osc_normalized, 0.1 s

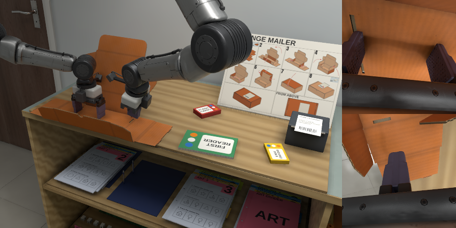R 100 -172 895, 24 26 -94, 97 0 25, 0. L 154 51 824, 0 0 -100, -1 -100 0, 94. Base. Camera -732 -674 1404, 81 36 -47, 41 -91 2

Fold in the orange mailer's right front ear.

[-0.127, -0.018, -0.003, -0.018, -0.029, -0.009, 0.99, 0.000, 0.000, 0.000, 0.000, 0.000, 0.000, -1.00, 0.000, 0.000, 0.000]
